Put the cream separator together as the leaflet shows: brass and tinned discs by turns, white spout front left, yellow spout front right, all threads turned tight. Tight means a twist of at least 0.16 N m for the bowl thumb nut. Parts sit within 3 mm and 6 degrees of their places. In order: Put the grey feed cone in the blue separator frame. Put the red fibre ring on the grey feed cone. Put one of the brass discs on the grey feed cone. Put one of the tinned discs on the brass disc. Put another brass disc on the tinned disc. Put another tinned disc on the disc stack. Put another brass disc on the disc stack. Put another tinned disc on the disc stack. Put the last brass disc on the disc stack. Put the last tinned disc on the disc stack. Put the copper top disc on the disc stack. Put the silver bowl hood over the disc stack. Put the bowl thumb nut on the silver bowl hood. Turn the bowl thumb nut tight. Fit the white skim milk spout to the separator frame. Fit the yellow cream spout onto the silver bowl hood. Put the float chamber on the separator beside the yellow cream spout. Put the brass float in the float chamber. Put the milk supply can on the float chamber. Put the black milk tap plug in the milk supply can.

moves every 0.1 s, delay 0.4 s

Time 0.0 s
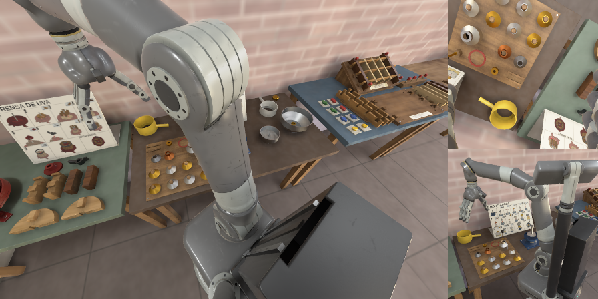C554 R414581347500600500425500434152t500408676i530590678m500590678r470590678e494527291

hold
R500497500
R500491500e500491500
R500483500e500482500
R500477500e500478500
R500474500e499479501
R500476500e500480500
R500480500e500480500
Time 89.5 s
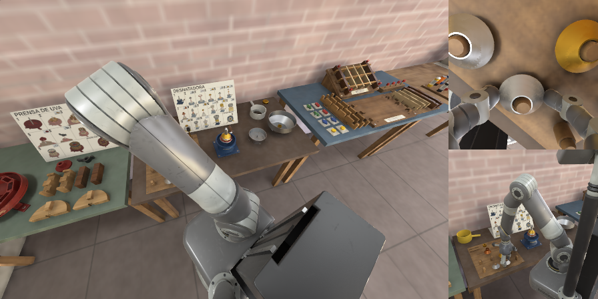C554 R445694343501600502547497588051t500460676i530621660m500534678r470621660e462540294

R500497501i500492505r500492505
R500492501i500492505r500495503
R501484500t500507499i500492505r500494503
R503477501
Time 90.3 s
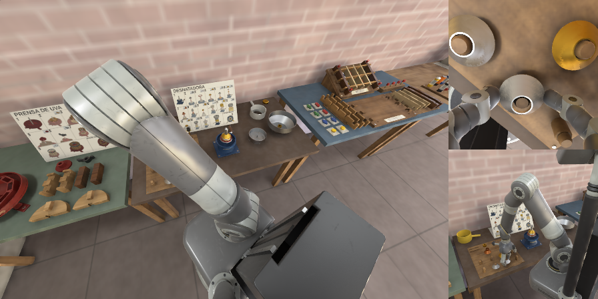C554 R445689343501600503547497588050t500460676i530602673m500534678r470603672e466537290

R529465527500507499500
R531468529500507499500
R533471530500507499500
R534472531500506499500
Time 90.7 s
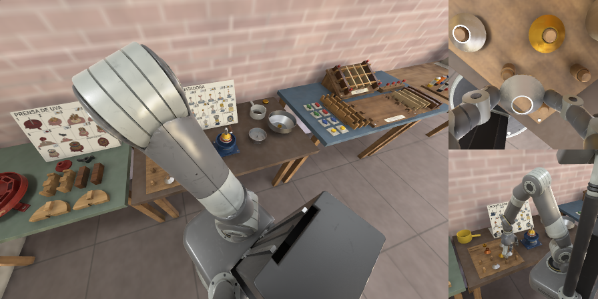C554 R453672351501600502552497585050t500461676i530599675m500534678r470597675e480530287

R535474532500506499500e507499505
R535477533500507499500e500501507
R535480533500507500500e497502511
R537482533500507500500
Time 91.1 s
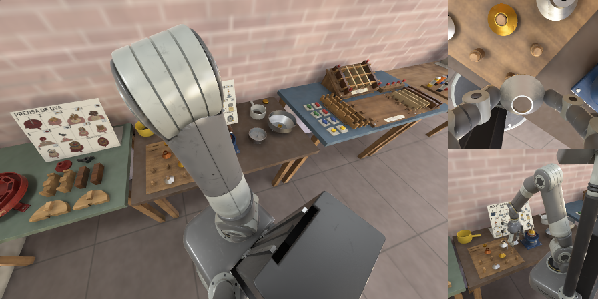C554 R466660362501600503560497580050t500461676i530599675m500534678r470596676e490527288

R538484534500507499500
R537488534500506499500
R535494532500505500500
R532500529500505500500
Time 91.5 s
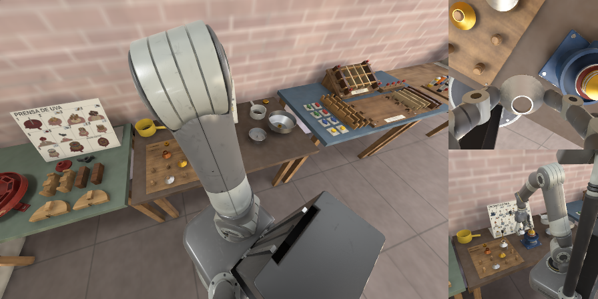C554 R481650377501600502568498574050t500461676i530599675m500534678r470596676e489528293

R525506523
R518510517501501499500
R512509510
R506507505
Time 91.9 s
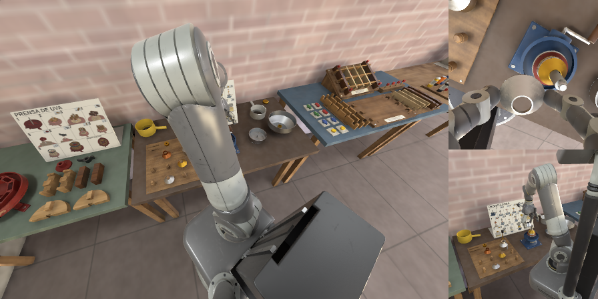C554 R497646391501600501574498567050t500461676i530599675m500534678r470596676e485532304

R502504502
hold
hold
hold
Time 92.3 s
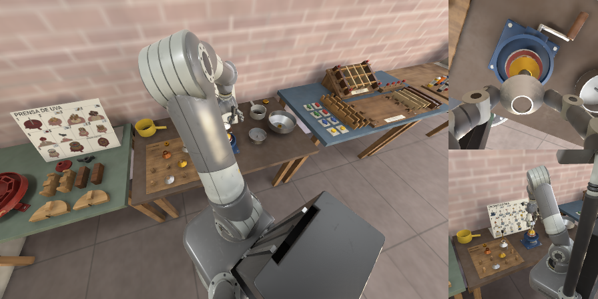C554 R505649397502600501575498566050t500461676i530599675m500534678r470596676e483535311

R500503500
R501508500
R501515500
R500520500
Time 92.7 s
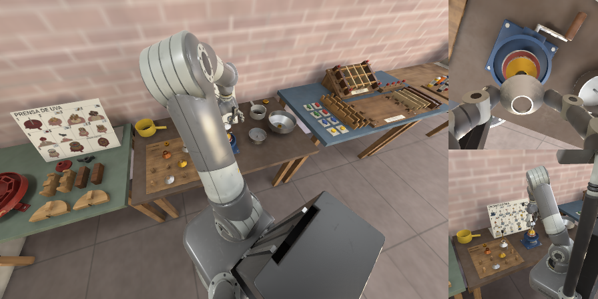C554 R505650398502600502575497566050t500461676i530599675m500534678r470596676e483536311

R500523500
R500523500
R500522500
R500521500
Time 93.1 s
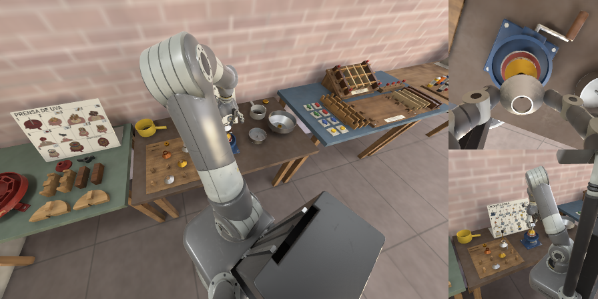C554 R505655398502600502575497566050t500461676i530599675m500534678r470596676e481537314

R500516500
R500510500t500505499m500493499
R500505500t500502500m500498500
Rt500499500m500501500
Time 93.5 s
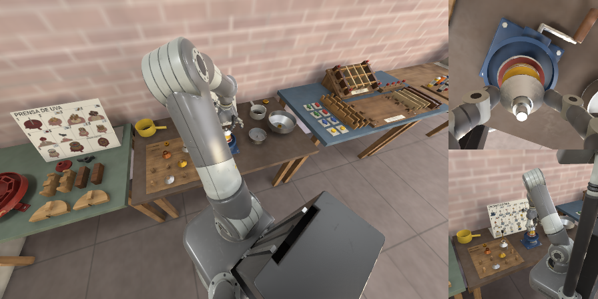C554 R505665398502600502575497566050t500461676i530599675m500534678r470596676e479541319

Rt500498500m500502500
Rt500496500m500503500
Rm500503500
hold
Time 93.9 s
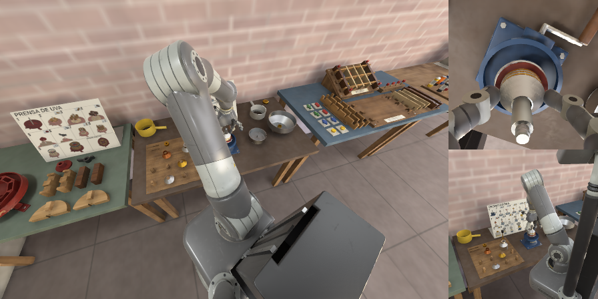C554 R505669398502600502575497566051t500460676i530599675m500535678r470596676e479542321

Rt500501500i500509494m500503500r500511495
Rt500501500i500514491r500517491
Ri500515490r500517490
Ri500516489r500515489
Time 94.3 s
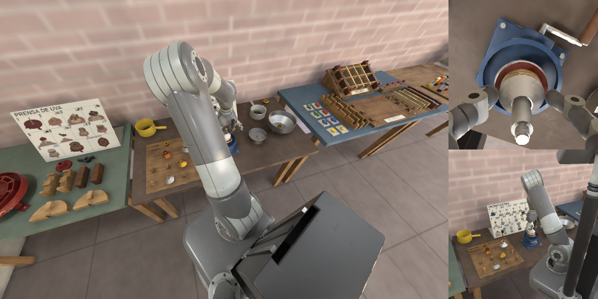C554 R505669398502600502575497566058t500457676i530599675m500538678r470596676e479542321

Ri500513490r500514490
Rr500511492
R500499500t500498500m500502500
R500494500i500504497r500502498
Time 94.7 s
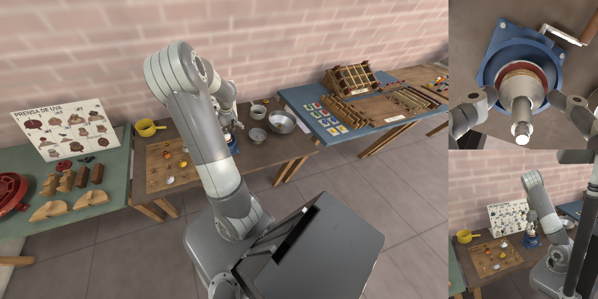C554 R505669398502600502575497566059t500457676i530613666m500540678r470612667e479542321

R500486500500501500500
R498474499t500499500i500503497r500503497
R494464497500502500500r500503497
R487458494500503500500r500503497
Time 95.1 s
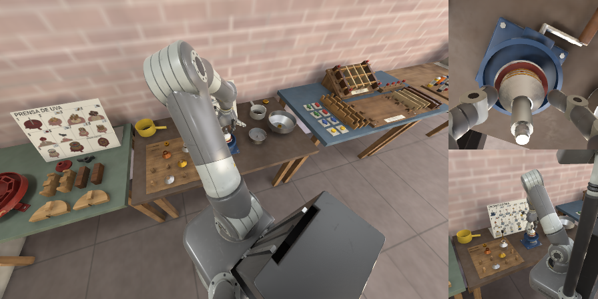C554 R505669398502600502575497566060t500457676i530621660m500540678r470624658e479541320

R479457490500505500500r500503497e503487469
R469466484499506500500r500503497e501489469
R460479480499506500500r500503497
R454493477499506499500
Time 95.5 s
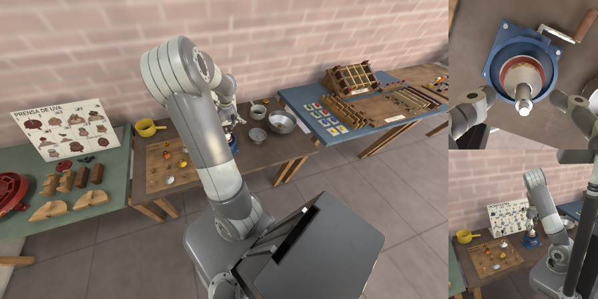C554 R503656397502600503577497564062t500456676i530625657m500541678r470621660e482536311

R451504475499506499500r500503497
R451513476499506500500r500503497
R454519477499506501500r500506494
R456524478499506501500
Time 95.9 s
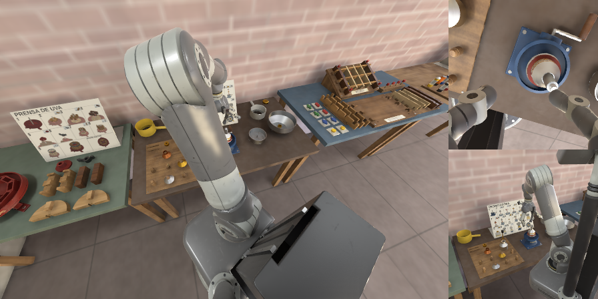C554 R489643390502600503582497557062t500456676i530625657m500541678r470619662e482531297

R457527478500506500500
R459531479500506500500
R461534480500506501500
R464537481500506501500
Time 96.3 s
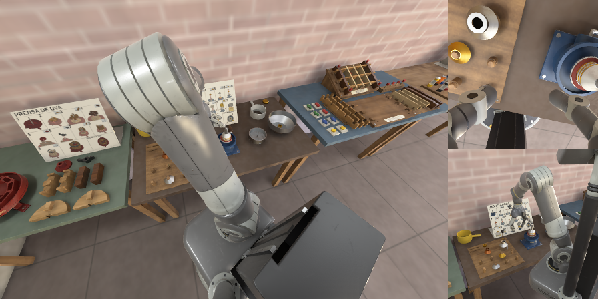C554 R468649379503600502587497548062t500456676i530625657m500541678r470618663e476532292

R467539483500506501500
R473538486500504501500
R480534490501502501500e475518501
R488525494501501501500e482514501
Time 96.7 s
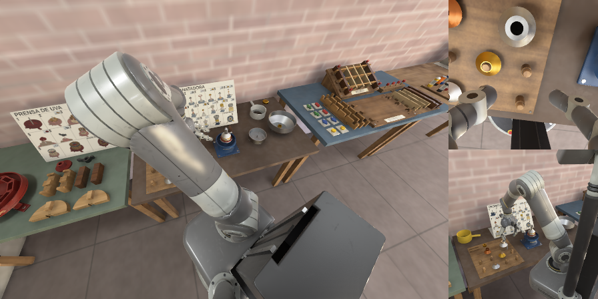C554 R450664370503600501592497540062t500456676i530625657m500541678r470619662e463539290

R493516497e491508502
R498507499e498503502
Re500500501
hold
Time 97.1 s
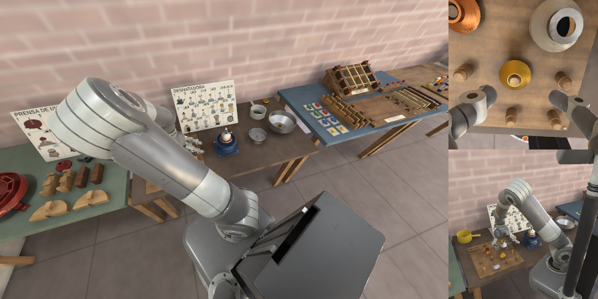C554 R439680364504600501594496534062t500456676i530625657m500541678r470619662e451547290

hold
R500503500
R501506499
R501512499
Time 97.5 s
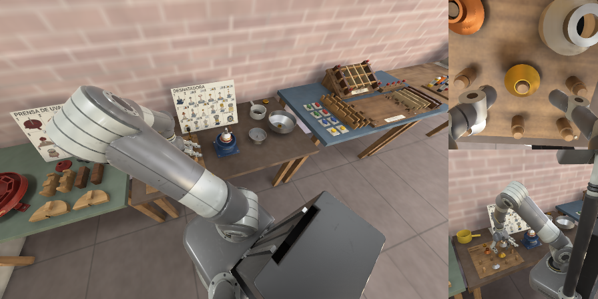C554 R438683364503600501594497534062t500456676i530625657m500541678r470619662e451547291

R501517500
R501520500
R500519500
R500514500
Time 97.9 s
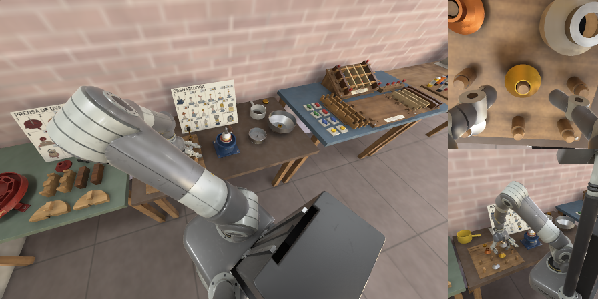C554 R438685363503600501594497534062t500456676i530625657m500541678r470619662e449549292

R500509500
hold
hold
R500501500
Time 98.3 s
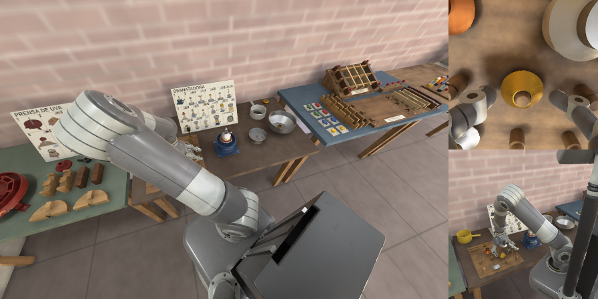C554 R438694363503600501594497534062t500456676i530625657m500541678r470619662e446553295

Rt500504500m500496500
Rt500505500m500495500
Rm500495500
Rt500505500m500495500
Rt500505500m500495500
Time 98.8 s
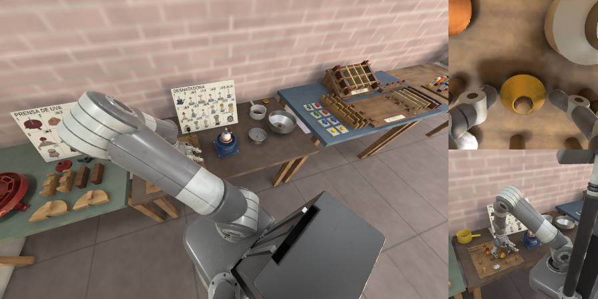C554 R438694363502600501594497534062t500456676i530625657m500541678r470619662e446553296

Rt500501500m500498500
Rt500504499i500497502m500494498r500504496
Rt500506499i500493506m500491498r500499500
Ri500493506r500496503
Rt500507499i500492506m500491498r500494504
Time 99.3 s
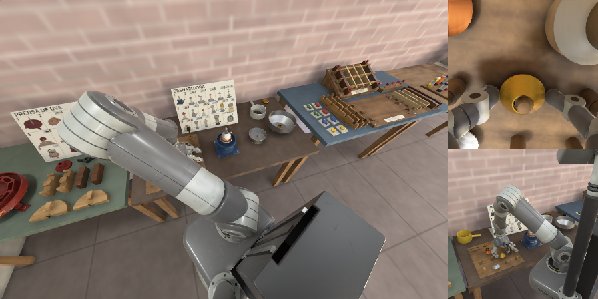C554 R438694363502600501594498534053t500459676i530624657m500536678r470619662e446553296

Ri500492506r500496503
Ri500492506r500498501
Ri500492505
R501500500i500492505r500501499
R501496500i500492505
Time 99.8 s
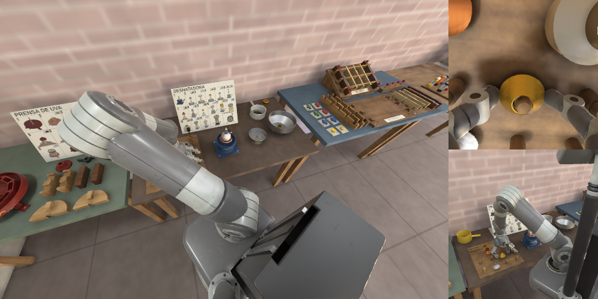C554 R438694363502600501594498534052t500460676i530615665m500535678r470608670e446553296

R500491500i500492505
R500482501i500492504
R503474502
R511466506500498500500i500496502
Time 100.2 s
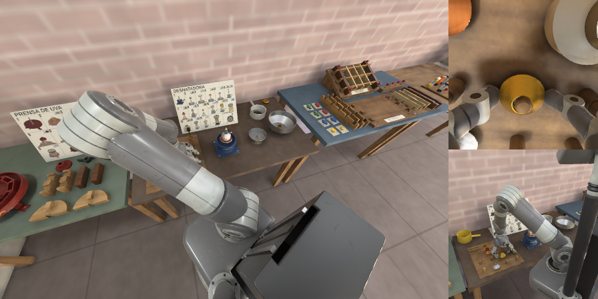C554 R438694363502600501594497534052t500460676i530606671m500535678r470604673e446552296

R519462509499496500500i500496502
R526460514499495500500
R532461517500494499500
R537464519500493499500
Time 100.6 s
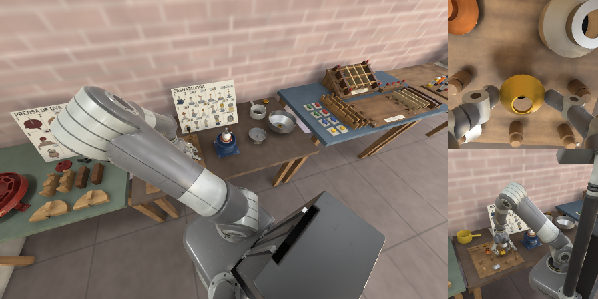C554 R440683364502600502593497536052t500460676i530598675m500535678r470603673e452546292

R539466520499493500500
R541469522499493500500
R543471523500493499500
R543474522500493499500
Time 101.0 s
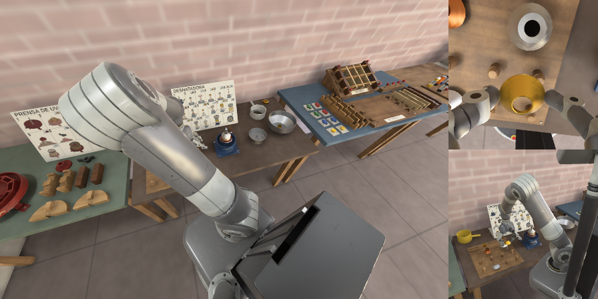C554 R454666371502600502590497544052t500460676i530595676m500535678r470603673e466537292

R544477523500493500500
R546481524500493500500
R546484524500493499500
R544490523500493499500
